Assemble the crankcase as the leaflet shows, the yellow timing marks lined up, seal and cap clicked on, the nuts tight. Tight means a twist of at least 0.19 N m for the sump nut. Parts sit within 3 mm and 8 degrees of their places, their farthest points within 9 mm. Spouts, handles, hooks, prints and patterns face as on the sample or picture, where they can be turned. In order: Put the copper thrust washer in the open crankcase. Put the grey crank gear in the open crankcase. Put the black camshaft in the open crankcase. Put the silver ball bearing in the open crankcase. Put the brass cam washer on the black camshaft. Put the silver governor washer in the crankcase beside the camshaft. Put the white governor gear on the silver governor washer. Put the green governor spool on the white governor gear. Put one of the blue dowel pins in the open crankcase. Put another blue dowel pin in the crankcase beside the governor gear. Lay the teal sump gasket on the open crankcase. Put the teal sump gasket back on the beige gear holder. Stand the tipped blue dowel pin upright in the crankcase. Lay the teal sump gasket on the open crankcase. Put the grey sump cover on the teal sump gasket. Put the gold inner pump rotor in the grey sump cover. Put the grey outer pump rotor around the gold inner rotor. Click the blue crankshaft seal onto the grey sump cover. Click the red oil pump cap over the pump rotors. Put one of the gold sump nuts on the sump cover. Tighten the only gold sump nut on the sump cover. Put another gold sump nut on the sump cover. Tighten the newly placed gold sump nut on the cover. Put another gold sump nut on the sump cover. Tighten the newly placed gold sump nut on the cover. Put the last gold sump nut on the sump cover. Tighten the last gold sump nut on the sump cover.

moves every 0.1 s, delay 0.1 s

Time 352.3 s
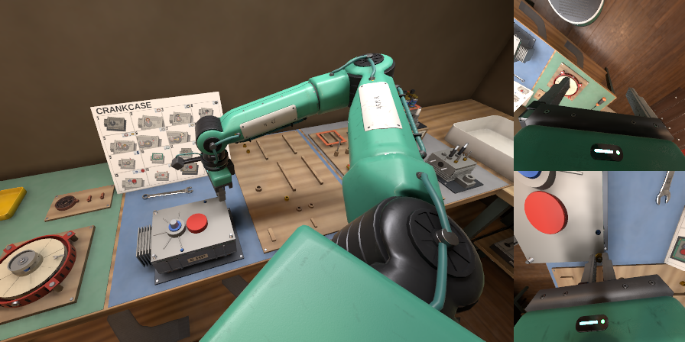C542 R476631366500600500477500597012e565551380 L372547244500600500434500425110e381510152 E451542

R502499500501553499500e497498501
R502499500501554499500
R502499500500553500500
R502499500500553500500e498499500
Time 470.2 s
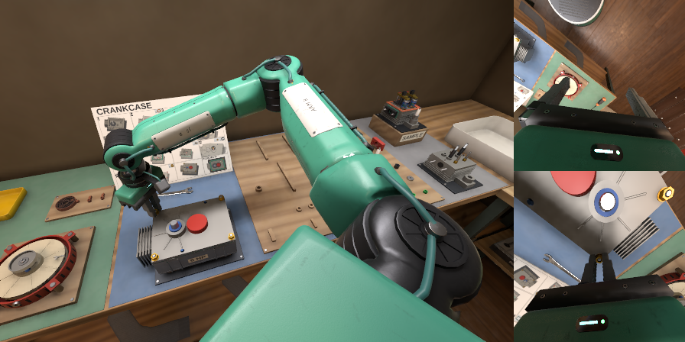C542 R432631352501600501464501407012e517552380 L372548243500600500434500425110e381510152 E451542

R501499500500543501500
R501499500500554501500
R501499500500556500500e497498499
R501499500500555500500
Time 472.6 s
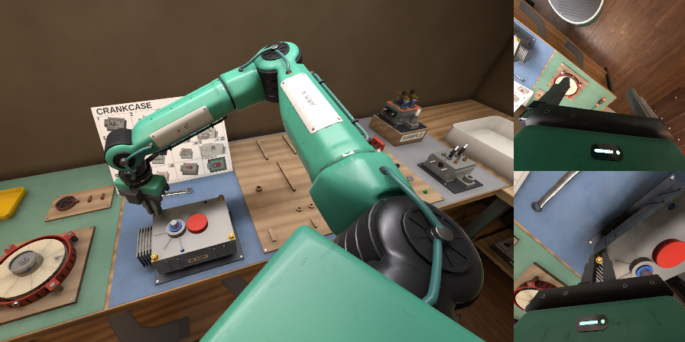C542 R432631352500600500592500461012e515545379 L372548243500600500434500425110e381510152 E451542

R502499499500552500500
R502499499500533500500
R501499499500513499500
hold
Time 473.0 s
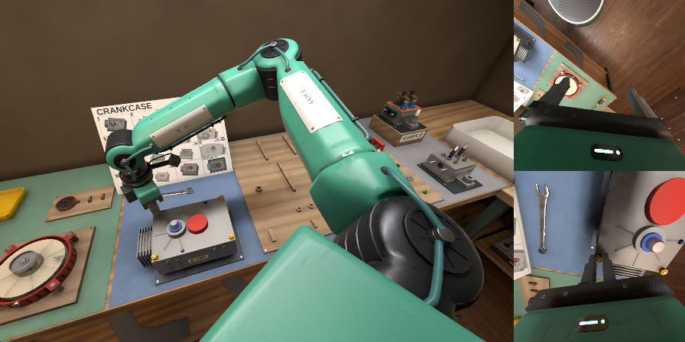C542 R432632352501600500562500422012e515544379 L372548243500600500434500425110e381510152 E451542

R501499499500500500500
R501499499500500500510
hold
hold
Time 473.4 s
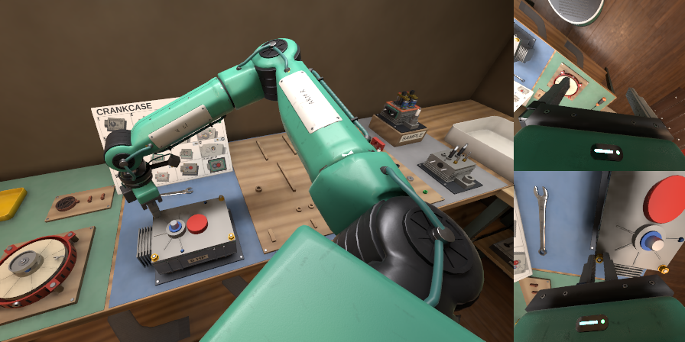C542 R432632352501600500562500422022e514544379 L372548243500600500434500425110e381510152 E451542

hold
R502500500500496500500
R502500500500477500500
R501499500500457501500e499503500
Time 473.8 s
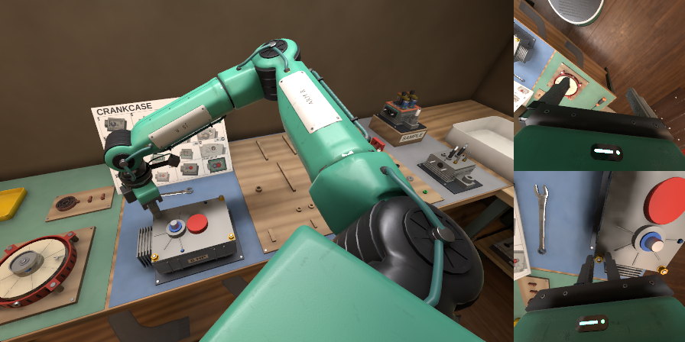C542 R432632352501600500572499431022e515544379 L372548243500600500434500425110e381510152 E451542

R501499500500447501500
R501499499500445500500
R501499499500444500500
R501499500500444500500e498504500
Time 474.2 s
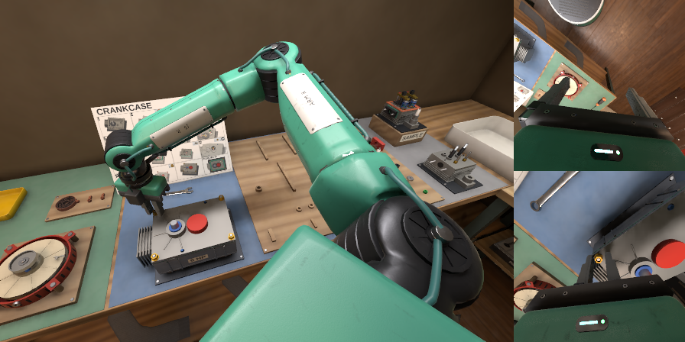C542 R432632352501600501600499491022e515545379 L372548243500600500434500425110e381510152 E451542

R501499500500444500500
R501499500500445500500
R501499500499445500500e498504500
R501499500499444500500
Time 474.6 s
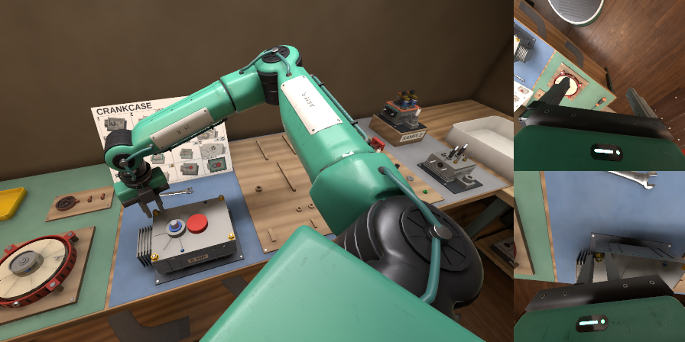C542 R432631352501600501576499565022e516547380 L372548243500600500434500425110e381510152 E451542

R501499499500444500500
R501500499500444501500
R501499500500444501500e499503500
R501499500500444500500
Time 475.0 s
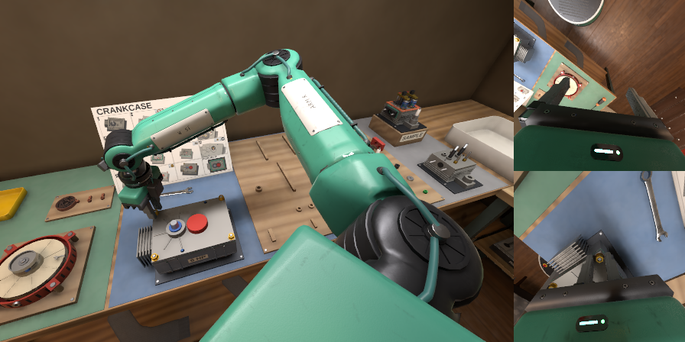C542 R432631352501600501495499600022e516549380 L372548243500600500434500425110e381510152 E451542

R501499500500444500500
R501500499499445500500
R502499500500444500500e499502500
R501499500500444500500
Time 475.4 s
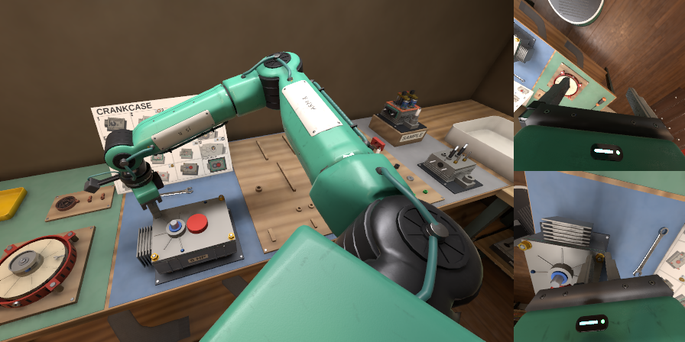C542 R432632352501600500431500573022e516550380 L372548243500600500434500425110e381510152 E451542

R501499500500445500500
R501499500500445500500
R501499500500445500500e499502500
R501500499499444500500
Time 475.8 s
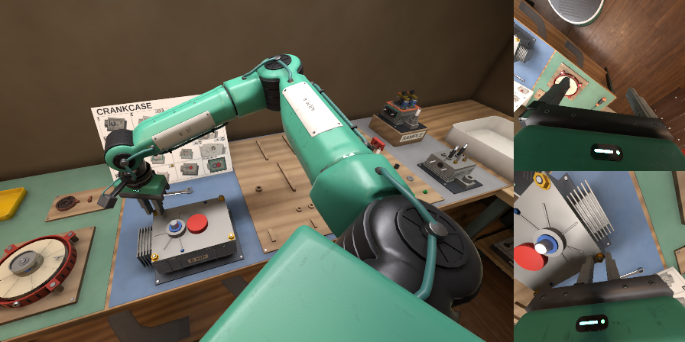C542 R432632352501600501400501491022e517551380 L372548243500600500434500425110e381510152 E451542

R501499499499444500500
R501499500500444500500e499502500
R501499500500444500500
R501499499500448500500
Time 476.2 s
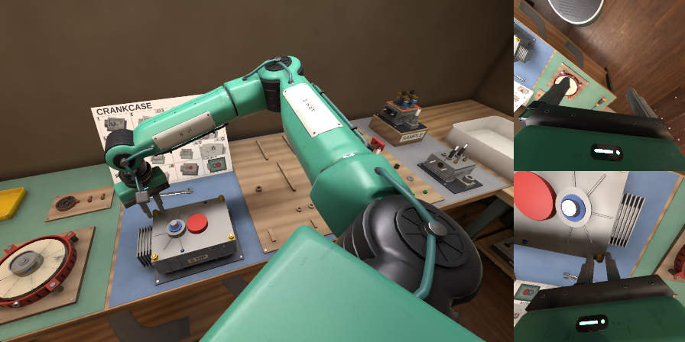C542 R432632352501600500438501422022e517552380 L372548243500600500434500425110e381510152 E451542

R501499500500466500500
R501499500
hold
hold
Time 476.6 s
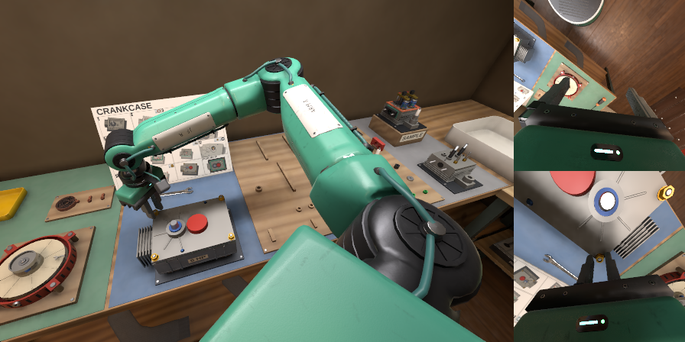C542 R432631352501600500463501407022e517553381 L372548243500600500434500425110e381510152 E451542

R501500499500500500478
hold
hold
hold
R501499500500512500500e498496499
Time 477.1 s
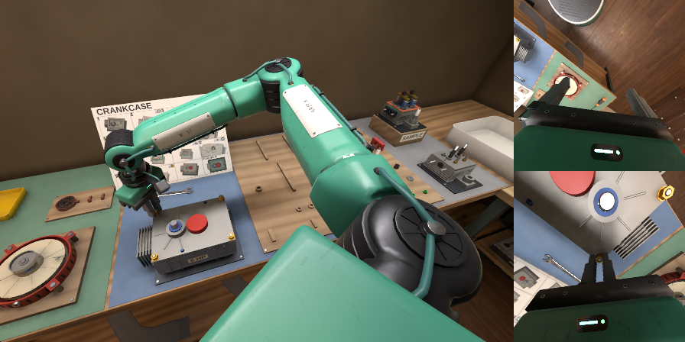C542 R432632352501600500464501407012e517553381 L372548243500600500434500425110e381510152 E451542

R501499500500533500500
R501500500500550500500
R501500500500555500500
R502500500500556500500
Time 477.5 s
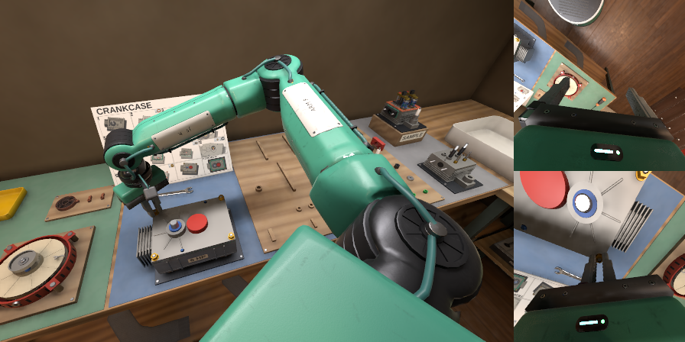C542 R432631352501600500430501429012e517552381 L372548243500600500434500425110e381510152 E451542

R502500500501556500500e497498499
R502500500501556500500
R502500500500555500500e498495499
R502500500500555500500
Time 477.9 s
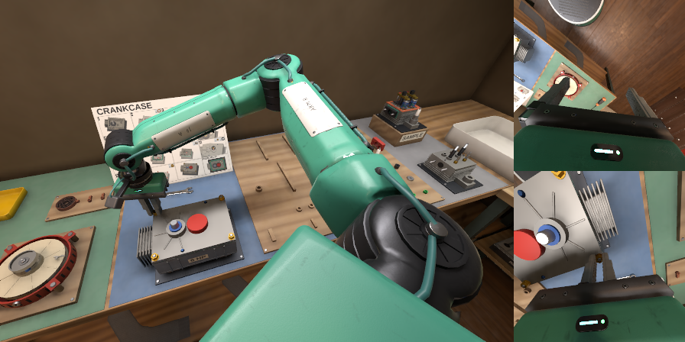C542 R432631352501600500401501512012e517551380 L372548243500600500434500425110e381510152 E451542

R502500500500556500500
R502500500500556500500
R502500500500556500500
R502500500500556499500e498495499
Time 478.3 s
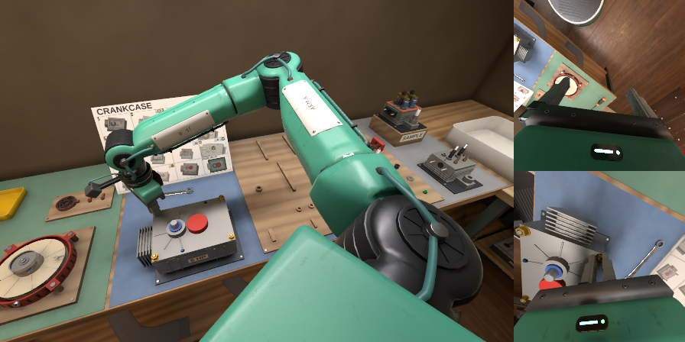C542 R432632352500600500439500579012e517550380 L372548243500600500434500425110e381510152 E451542

R502500500500556499500
R502500500501556499500
R502500500501556500500
R503500499500555500500
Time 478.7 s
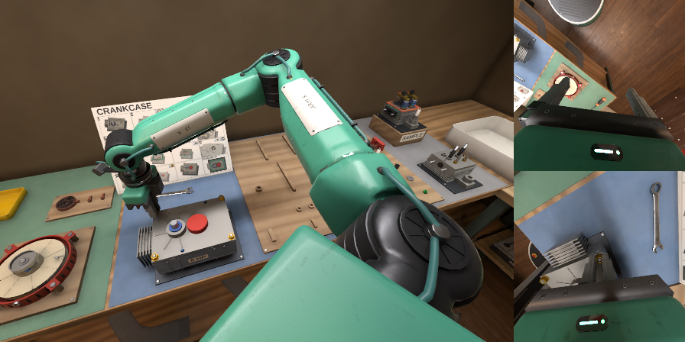C542 R432632352501600500516499599012e516548380 L372548243500600500434500425110e381510152 E451542

R503500499500555500500e498497499
R502500499500555500500
R502500499500556499500
R502500499500556499500e495496498
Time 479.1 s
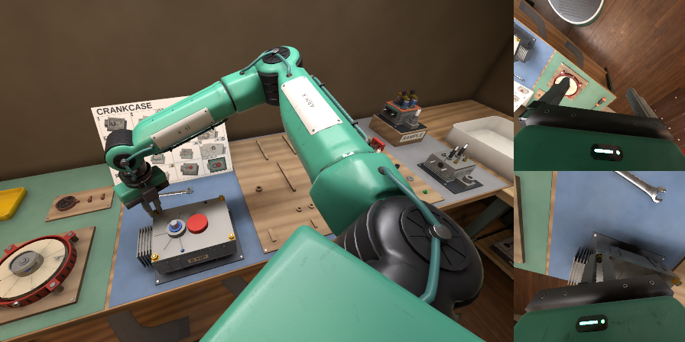C542 R432632352500600501582500558012e516547380 L372548243500600500434500425110e381510152 E451542

R502500499500556500500
R502500499500555500500
R502500499500555500500
R502500499500555500500e496495498
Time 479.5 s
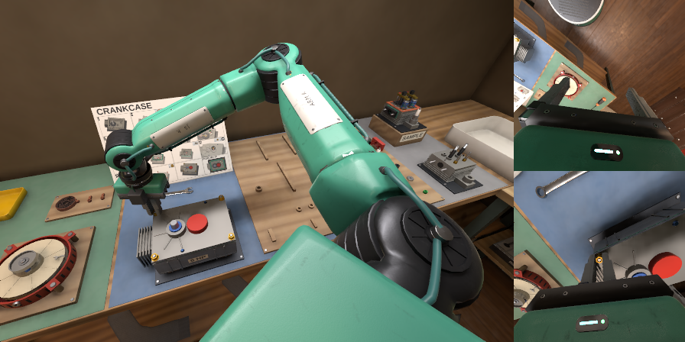C542 R432632352500600500598500481012e515546379 L372548243500600500434500425110e381510152 E451542

R502500499500555500500
R502500499500544499500
R502500499500522499500
R502500499500506500500
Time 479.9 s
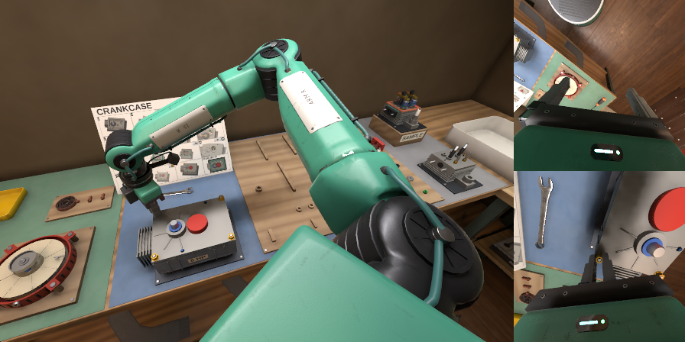C542 R432632352501600501564500423012e515544379 L372548243500600500434500425110e381510152 E451542

hold
R502500499500500500500
hold
R501500499500500500510
hold
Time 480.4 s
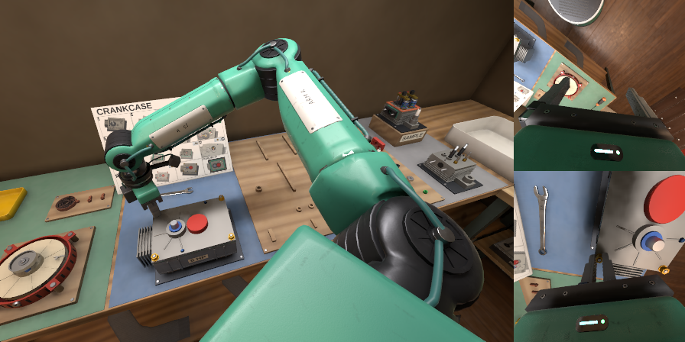C542 R432632352501600501562500422014e515544379 L372548243500600500434500425110e381510152 E451542

hold
R501499500
R501499500500487500500
R501499500500466500500
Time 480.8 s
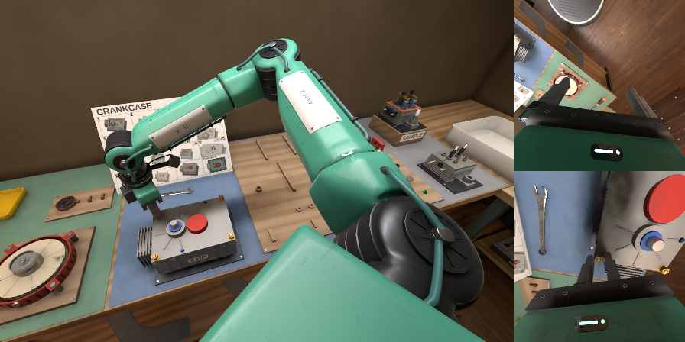C542 R432632352501600501564500423022e514544379 L372548243500600500434500425110e381510152 E451542

R501499500500451500500e501503501
R501499500500446500500
R501499499500444500500
R501499499500444500500
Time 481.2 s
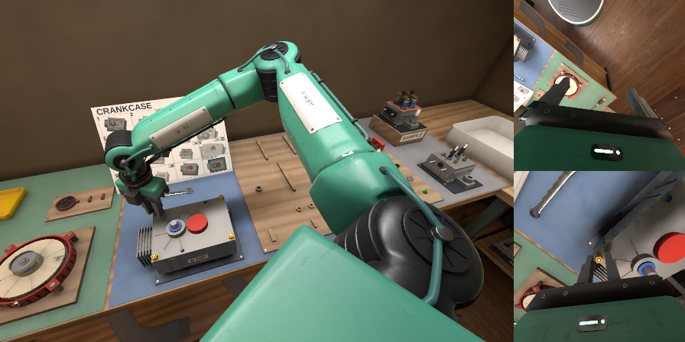C542 R432632352501600501598499482022e515545379 L372548243500600500434500425110e381510152 E451542

R501499500499444500500e501504501
R501499500499444500500
R501499500500444500500
R501499500500445500500e498503500
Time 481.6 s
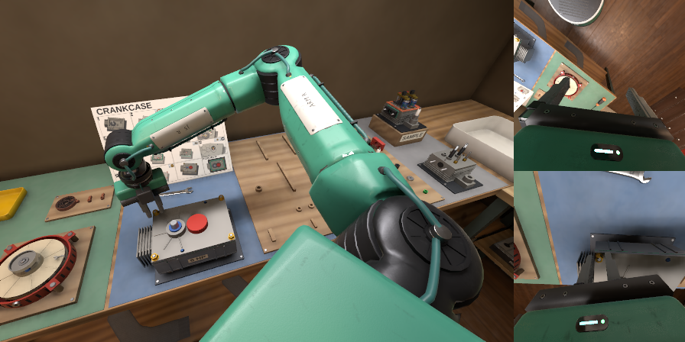C542 R432632352501600500575499566022e515548380 L372548243500600500434500425110e381510152 E451542

R501499500500444501500
R501499499500445501500
R502500499500445500500
R501500500500444500500e499502500
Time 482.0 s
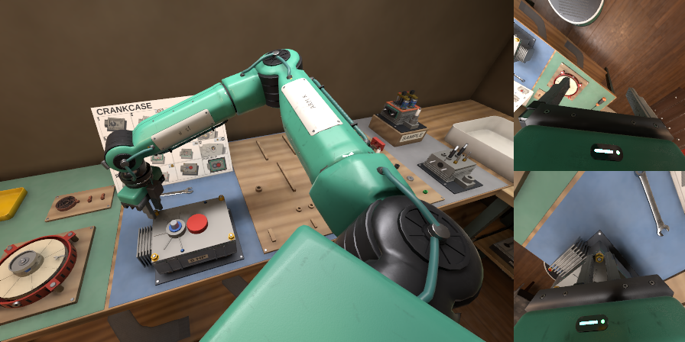C542 R432632352501600501505499600022e516549380 L372548243500600500434500425110e381510152 E451542

R501500500500444500500
R501499500500445500500
R501499500499444500500
R501499500499444500500e499502500
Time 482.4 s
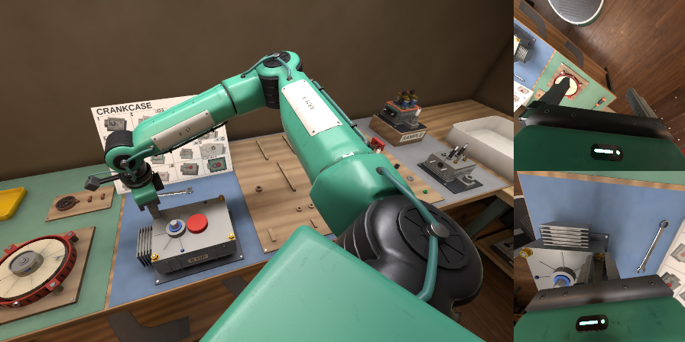C542 R432632352501600500431500572022e516550380 L372548243500600500434500425110e381510152 E451542

R501499500500444500500
R501499499500444500500
R501499499500444500500
R501499500500445500500e499502500
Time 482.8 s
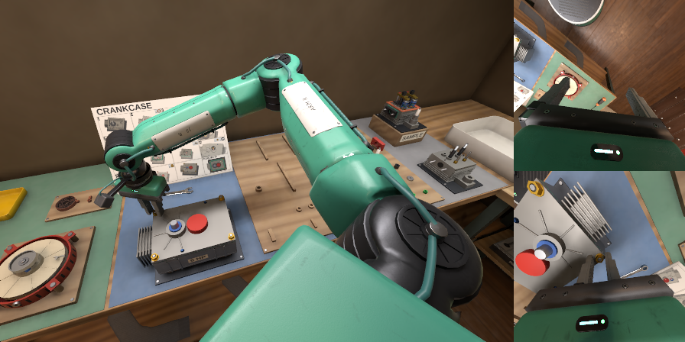C542 R432632352501600501400501500022e516552380 L372548243500600500434500425110e381510152 E451542

R501499500500444500500
R501499500500444500500
R502500499499444500500e499503500
R501499500499445500500
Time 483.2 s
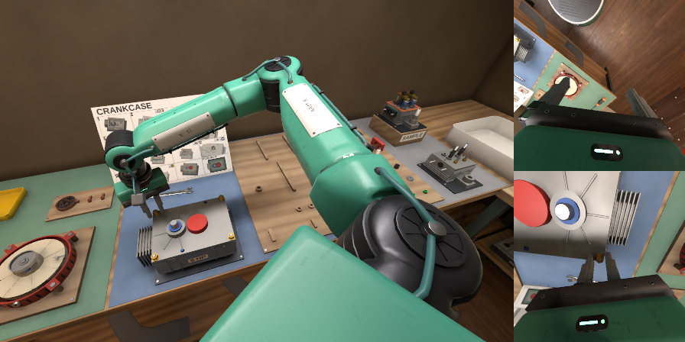C542 R432632352501600500431501428022e517552381 L372548243500600500434500425110e381510152 E451542

R501499500500456500500
R501499500500477500500
hold
hold
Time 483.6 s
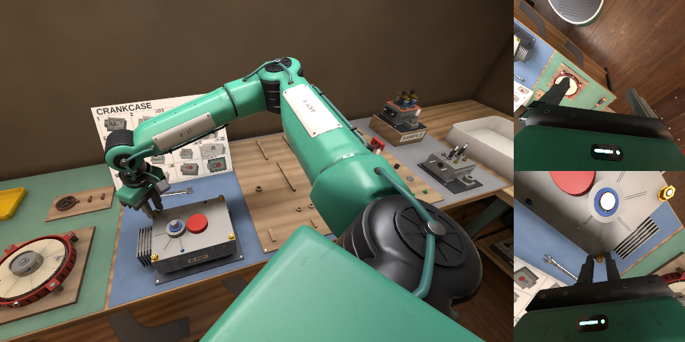C542 R432632352501600500464500407022e517553381 L372548243500600500434500425110e381510152 E451542

hold
R501500499500500500478
hold
hold
hold
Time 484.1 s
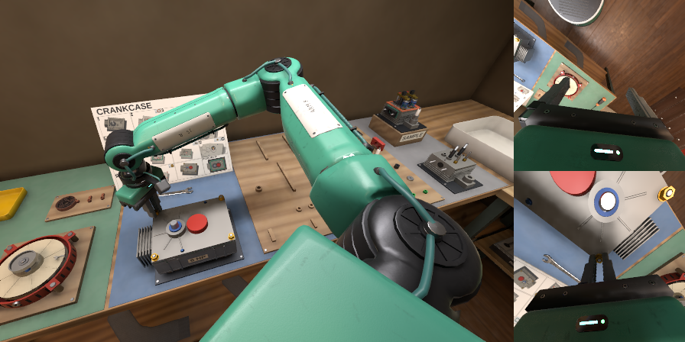C542 R432632352501600500464500407012e517553381 L372548243500600500434500425110e381510152 E451542

R501499500500512500500
R501499500501534500500e497498499
R501499500501550500500
R501499500500555500500
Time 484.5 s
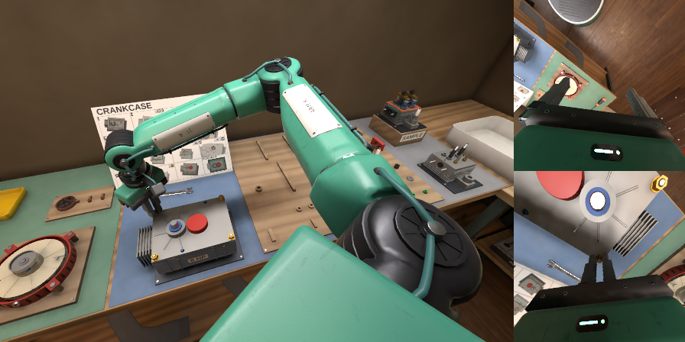C542 R432632352501600500437501422012e516552380 L372548243500600500434500425110e381510152 E451542

R501499500500556500500e497498499
R502499500501556500500
R502499500501556500500
R502499500501556500500e498497499
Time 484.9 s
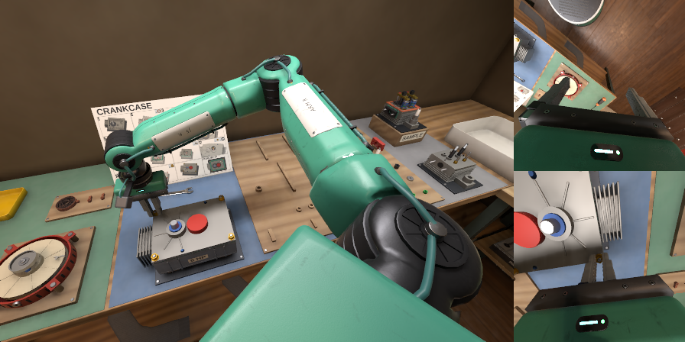C542 R432632352501600500400501491012e516552380 L372548243500600500434500425110e381510152 E451542

R502499500500556500500
R502499500500556500500
R502499500501556500500e497497499
R502500500501555500500
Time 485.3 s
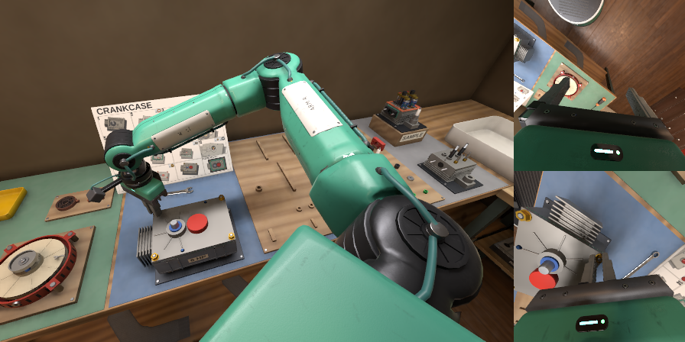C542 R432632352501600500425500566012e516550380 L372548243500600500434500425110e381510152 E451542

R502500500500555500500
R502500500500556500500e498498499
R503500500500556500500
R503500500500556500500
